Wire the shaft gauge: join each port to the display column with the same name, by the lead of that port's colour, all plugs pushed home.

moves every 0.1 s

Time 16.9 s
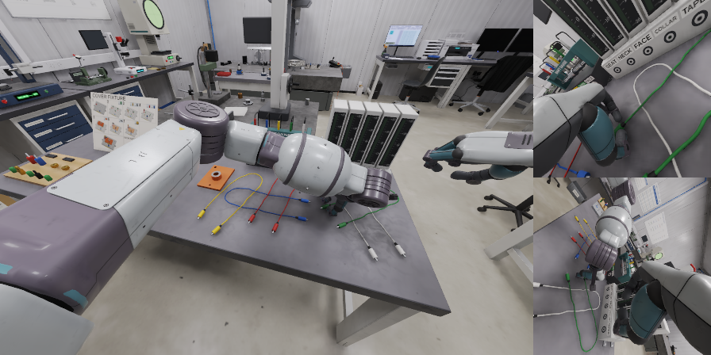C541 R608569330512585551415483550009t524537633i526579635m508554593e663570198 L557634358483599501519504402008t524461633i526421635m508445593e462548342

L500504500i500504501
Lt500498500i500504501
Lt500498500i500504501
Lt500498500i500504501
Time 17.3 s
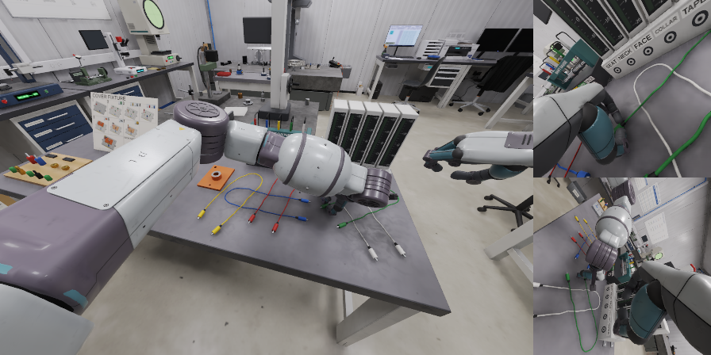C541 R608569330512585551415483550009t524537633i526579635m508554593e663570198 L557634359483599501519504402002t524458633i527426635m508445593e462548342

Lt500499499i500502499m500500499
Lt502489494i502511494m500500497
Lt503479488i504519488m500501496
Lt504477487i505521488m500500496
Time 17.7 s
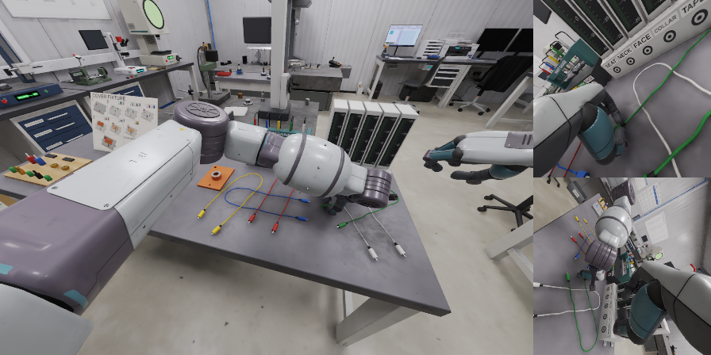C541 R608569330512585551415483550009t524537633i526579635m508554593e663570198 L557634358483599501519504402000t524455631i528428633m508446590e462548342

Lt504476487i504521488m500500496
Li504522488m500500496
Lm500500496
Lt505478488i504522487m500500496
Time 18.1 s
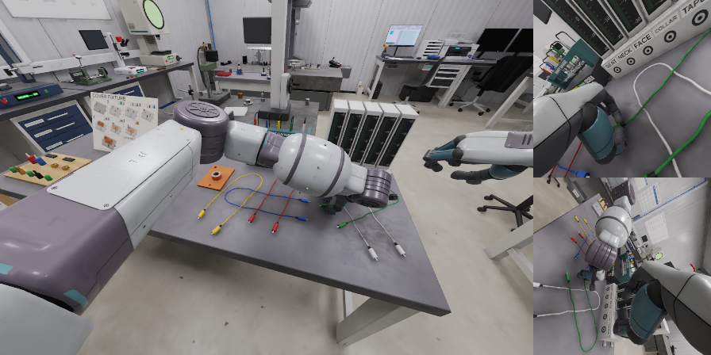C541 R608568330512585551415483550009t524537633i526579635m508554593e663570198 L557634358483599501519504402000t523454631i528428634m508446585e462548342

hold
L500500499m500500496
L499492497
L497479493500501500500t506479488m500500497
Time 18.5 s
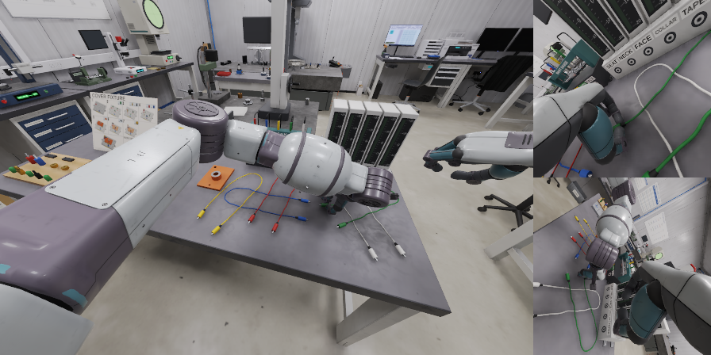C541 R608569330512585551415483550009t524537633i526579635m508554593e663570197 L557632357483599501518504402000t522454632i527428634m508445581e461548342

L494463486500504500500t505482490i503518489m500499497e489476502
L489453479500509501500t505486493i503515492m500499497e483467502
L482448473501516502500t504490495i501511494m500499497e471462502
L476453469502524502500t505488494i500513492m500499499e462462500
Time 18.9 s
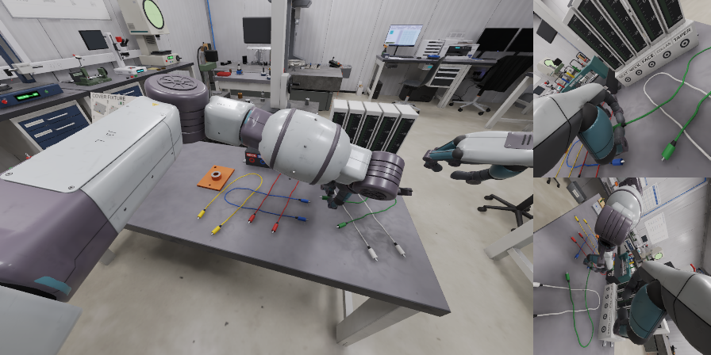C541 R608569330512585551415482550009t524537633i526579635m508554593e663570198 L551612348482598506500506400000t522455632i529429635m508444577e453535343

L470463470504530503500t505485493i499515491e453465498
L466473474505533503500t506482490i503517489m500500501e442472496
L465485479505535502500t506479489i504519488e436482492
L466491487505535501500t506477487i505521486e427487488
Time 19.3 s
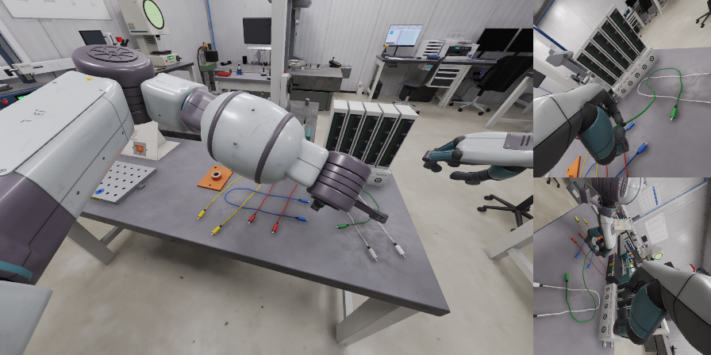C541 R608569331512585551415482549009t524537633i526579635m508554593e663571197 L537602338486596523451514414000t524455632i527429634m508444578e430523342

L467497495503535500500e419494482
L468501504501535500500e414501475
L470502516500535500500m500500501e417501469
Re500501502 L473503525498533501500e431496468
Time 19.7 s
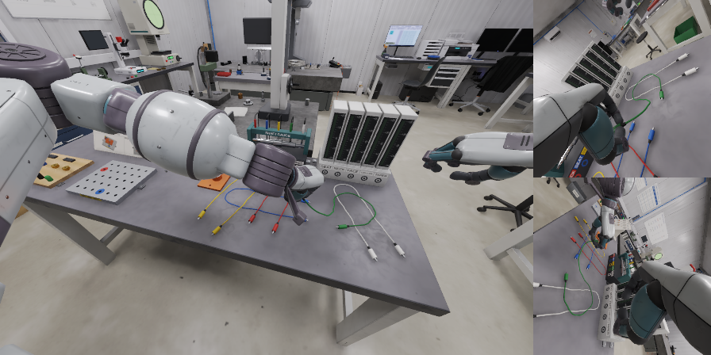C541 R608569331512585551415482549009t524537633i526579635m508554593e663570197 L526602341498595530418516444000t524455632i527429634m508444578e397522332

Re500503502 L478505530496528502500e453490474
L484504533496524502500e474481481
Re500499500 L489506533496520502500e493475489
L492505531497517503500e505475496
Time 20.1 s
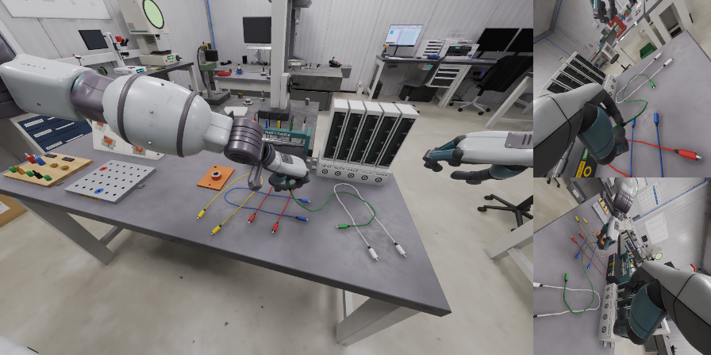C541 R607569330512585551415483550009t524537633i526579635m508554593e663570198 L519603353505597526403511478000t524455632i527429634m508444579e384514323

L493504528498514503500e507485500
L494508525497511503500e503502503
L496507525498510502500e502518506
L497510526498511502500e502526508
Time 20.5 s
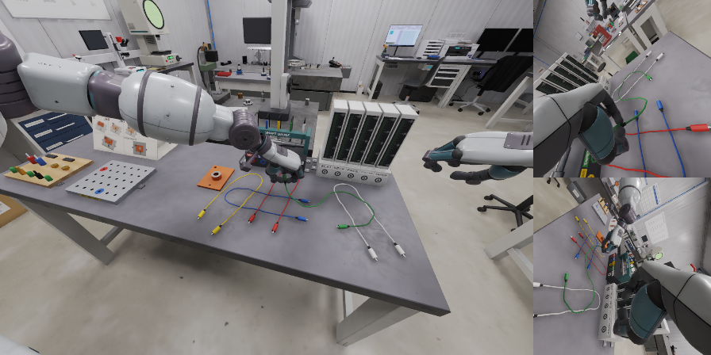C541 R608569330512585551415483550009t524537633i526579635m508554593e663570198 L516606365505597522400506495000t524455632i527429634m508444579e386514325

L497513530499512503500e506528510
L499519536499513503500e512533513
L502527545499514503500e521539517
L505533549499513503500e530538519
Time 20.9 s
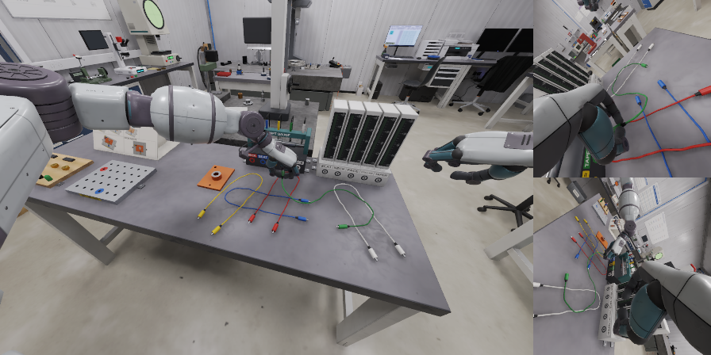C541 R608569330512585551415483550009t524537633i526579635m508554593e663570198 L516616383505598519401502517000t524455632i527429634m508444579e391529330

L507535547500510502500e532535517
L507532539501507501500e530530514
L505521527501504501500
L504509515
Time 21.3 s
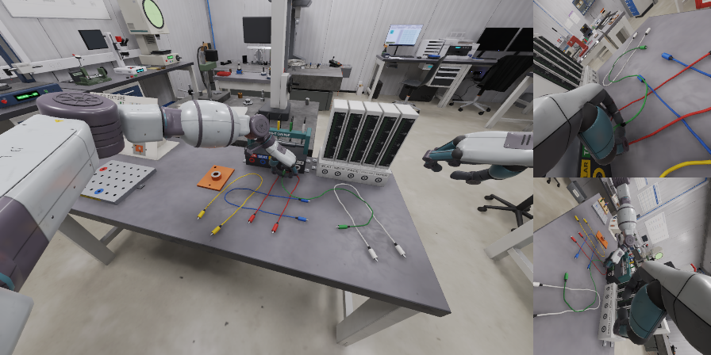C541 R608569330512585551415483550009t524537633i526579635m508554593e663570197 L518627397505598518403500526000t524455632i527429634m508444579e404542336

L502503505
L500500501t505480489i504519487m500500499
Lt505484492i503516490m500499498
Lt505487495i503513493m500499497
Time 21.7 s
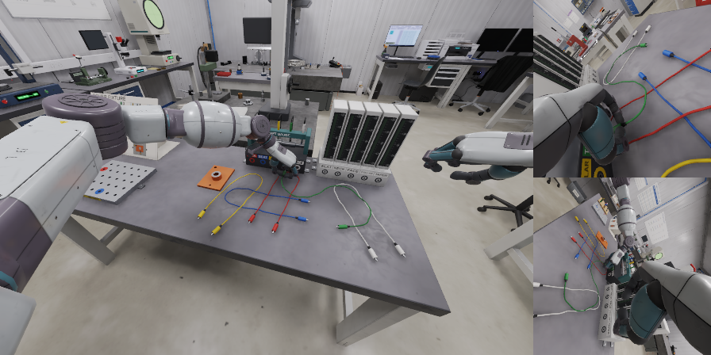C541 R608569331512585551415483550009t524537633i526579635m508554593e663570198 L519628399505598519403500526000t524455632i531429634m508443577e405542337

Lt504491497i500509495
Li497510494m501500500
hold
Li501509494m500501502
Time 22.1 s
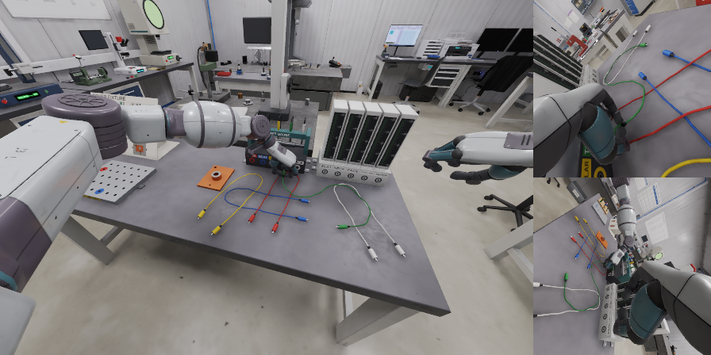C541 R608569330512585551415483550009t524537633i526579635m508554593e663570198 L519628399505598519403500526000t525456633i527429634m509443577e405542337

hold
L500500501500501500500
L501500507500503500500
L503500512500504500500
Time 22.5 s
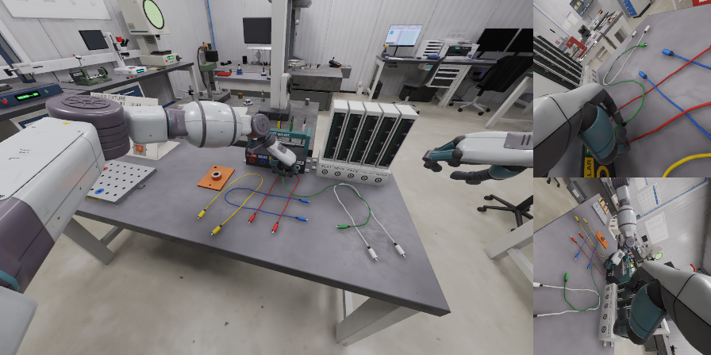C541 R608569331512585551415483550009t524537633i526579635m508554593e663570198 L519628400505598519404500528000t526456633i527429634m509444578e406543337

L504501515500505500500
L504500515500505501500
L502500511500503501500t502489494i502510494m500500501
L502500505
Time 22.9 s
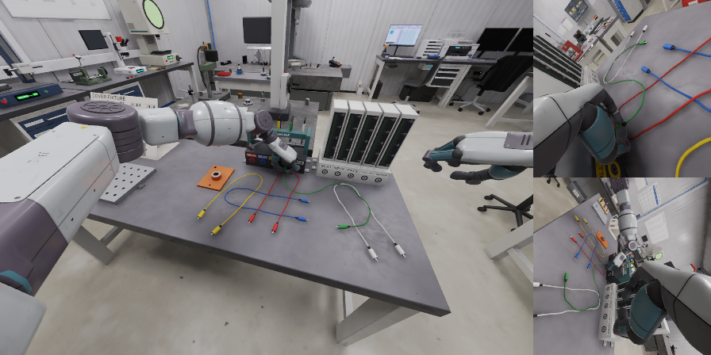C541 R608569330512585551415483550009t524537633i526579635m508554593e663570197 L520628406506598518406499534000t526456633i527429634m509444578e412546339

L500500502t502490495i502509495
hold
hold
hold
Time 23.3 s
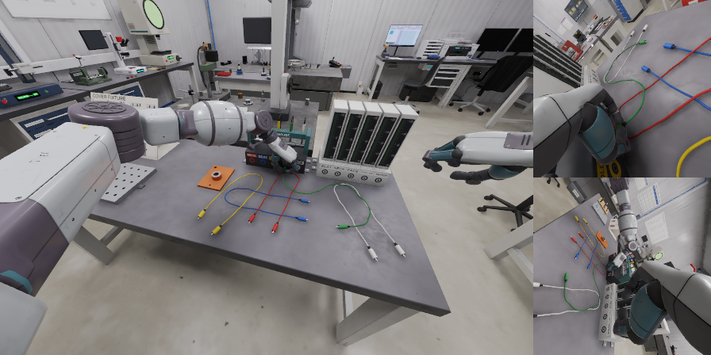C541 R608569330512585551415483550009t524537633i526579635m508554593e663570198 L521628407506598518406499534000t526456633i528429634m509444579e412547339

L499501501500501500500
L499502502500502500500
L500501502
L500500502
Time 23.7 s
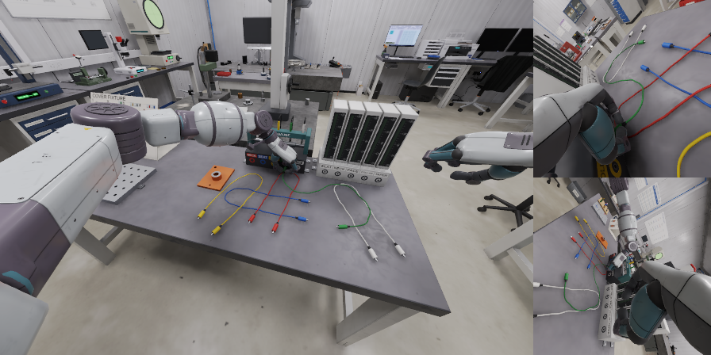C541 R608569330512585551415483550009t524537633i526579635m508554593e663570197 L520629407506598518407499535000t526456633i528429634m509444579e413547339

L501500503e503496501
L501500504
L501499505t502488494i502512494
L501498506t501485493i502514492
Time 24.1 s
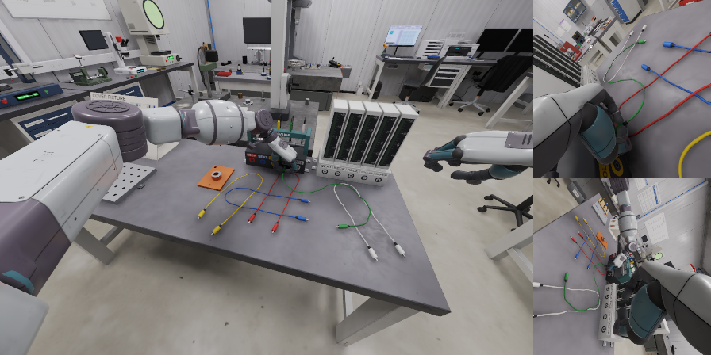C541 R608568330512585551415483550009t524537633i526579635m508554593e663570198 L521628408506598518407499536000t528456633i528429634m509444579e414546340

L501498506t501483491i503516490
L501498505t500480489i504519488
Lt500479488i504521487
Lt500478487i505522486
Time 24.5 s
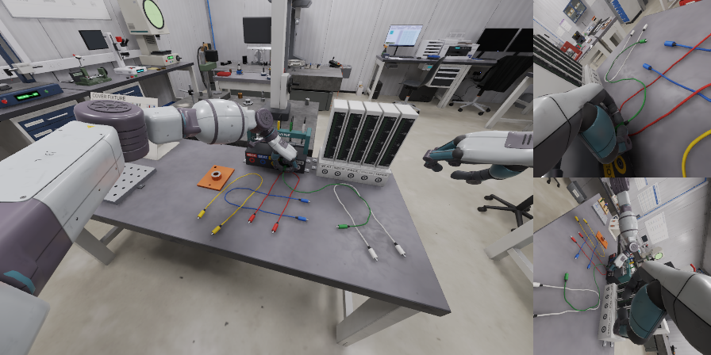C541 R608569330512585551415483550009t524537633i526579635m508554593e663570198 L521628409506598518407499535000t529455633i528429634m509444579e415546340

Li504522485
Li504522485
hold
L499500499
L499500497
